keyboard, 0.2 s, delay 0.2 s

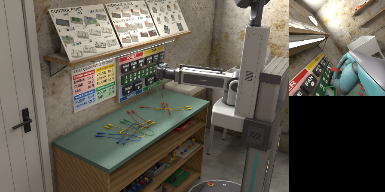R 114 654 2255, -51 22 83, 84 -9 54, 0, tips 18 36 104, 19 58 104, 7 33 70, -8 29 65, -17 31 57. Base. Camera 1027, 1 37 93, 100 -2 0

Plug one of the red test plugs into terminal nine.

> d6 r42 s4 i2 e1 j1
